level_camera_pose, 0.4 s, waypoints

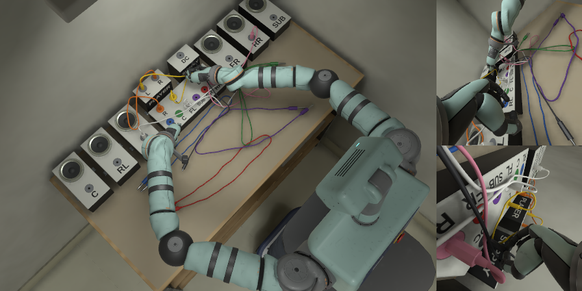R -95 1328 770, -35 50 79, -92 0 -40, 0, tips 15 32 91, 17 45 92, 6 38 53. L -142 1309 488, 0 100 1, -21 1 -98, 12, tips 14 -22 90, 14 -57 91, 5 -37 62. Base. Camera 1421, 0 94 34, 100 0 0
R476832443465550579408500460000t500500500i500500500m500500500 L465827372500600501479501402012t500500500i500500500m500500500 B500500500

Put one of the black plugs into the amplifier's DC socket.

R476832444466550579408500460000t501508496i501492495 L465827372500600500479500402013
